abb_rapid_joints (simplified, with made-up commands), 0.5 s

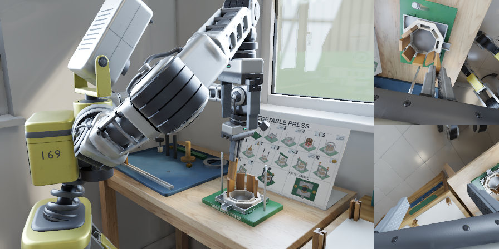R joints 147 62 -108 104 -55 115 -134, 330 -301 404, 0 0 -100, 0 100 0, 110. L joints 101 6 -95 71 -79 98 -2, 473 8 200, -6 12 -99, -91 -41 1, 7. Torso joints 347. Base. Camera 42 -881 535, 28 93 -22, 96 -29 -2
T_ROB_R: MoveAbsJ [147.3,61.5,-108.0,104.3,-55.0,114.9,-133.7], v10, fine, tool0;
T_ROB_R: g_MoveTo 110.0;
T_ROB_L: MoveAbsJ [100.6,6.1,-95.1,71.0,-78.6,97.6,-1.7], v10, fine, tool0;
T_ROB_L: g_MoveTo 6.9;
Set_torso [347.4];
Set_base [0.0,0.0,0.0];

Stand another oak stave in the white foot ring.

T_ROB_L: MoveAbsJ [94.9,5.5,-98.4,71.0,-82.8,91.8,-1.3], v150, fine, tool0;
T_ROB_L: g_MoveTo 0.0;
